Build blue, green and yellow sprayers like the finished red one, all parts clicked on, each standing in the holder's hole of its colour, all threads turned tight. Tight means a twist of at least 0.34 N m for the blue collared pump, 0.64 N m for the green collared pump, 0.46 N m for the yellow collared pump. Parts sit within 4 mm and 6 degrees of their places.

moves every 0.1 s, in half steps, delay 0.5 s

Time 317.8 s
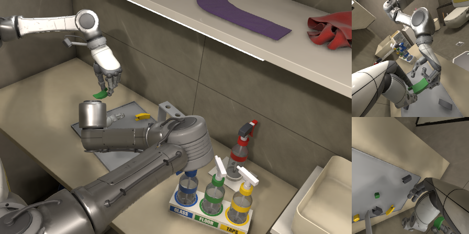C539 R468706492558541571424559528049t513519634i525584636m507583635r489543571e519639397 L459684507502600505425499566007t516467634i517434636m507452568r489453560e358646512

R464514514507560532500i500501500m500501500r500500501 L466468521510482492500t501477492
R467518511507558532500e452526522 L484484509505490495500t501477492
R470522505509556533500e456492523 L495494503t501477492
R469524501513556534500e463472518 Lt501477492
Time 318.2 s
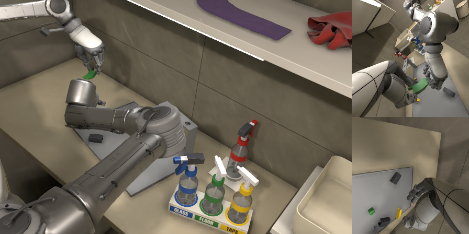C539 R462709502570560539431544557043t514521634i525580635m507580635r489543571e505644409 L446674521514598512410508544007t516467634i517434636m507452568r489453560e337638505

R472532496514556536500e472480514 Lt501477492
R479536493516554537500e487504505 Lt501477492
R486546489518550537500e505542495 Lt501477492
R497544487517540533500 Lt501477492
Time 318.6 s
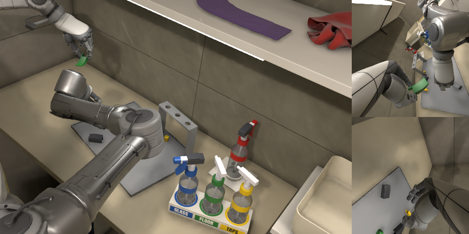C539 R455713504564576510453528584042t514522634i525579635m507580635r489543572e494652415 L438666527519596521406512531007t516467634i517434636m507452568r489453560e327629498

R503538488515530524500 Lt501477492
R502522492509516512500 Lt501477492
R499510496505506505500 Lt501477492
Lt501477492
